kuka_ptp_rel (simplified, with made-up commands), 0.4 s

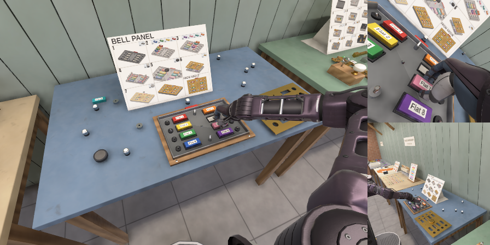R joints 85 70 -116 102 40 -36 67, 502 -336 22, 3 0 -100, 100 -6 3, 21, tips 13 21 104, 21 53 105, 6 55 105, -9 36 47, -18 35 43. Torso joints 694. Base. Camera 123 -31 562, 61 -24 -76, -36 -93 0

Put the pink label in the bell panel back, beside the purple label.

PTP_REL {A1 3.35, A2 1.82, A3 0.33, A4 2.42, A5 4.02, A6 -2.47, A7 -3.83}
GRIP(34.6)
SET_thumb({thumb_x 0.7, thumb_y -7.0, thumb_z 0.1})
SET_index({index_x 0.2, index_y 10.9, index_z 0.2})
SET_middle({middle_x 0.1, middle_y 8.5, middle_z 0.1})
SET_ring({ring_x 0.2, ring_y -1.2, ring_z 4.1})
SET_little({little_x 0.5, little_y -1.3, little_z 1.4})
